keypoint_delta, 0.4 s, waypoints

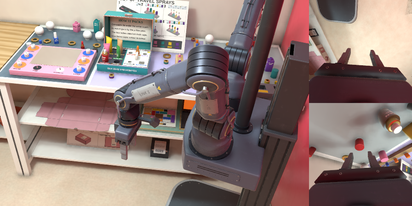R 505 892 1765, -23 91 33, -83 0 -57, 45. L -50 821 815, 0 100 0, -35 0 -94, 60. Base. Camera 1749, 3 61 80, 100 -5 0

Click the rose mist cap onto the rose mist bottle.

R498553504503498502502500502 L500500500 B500500500
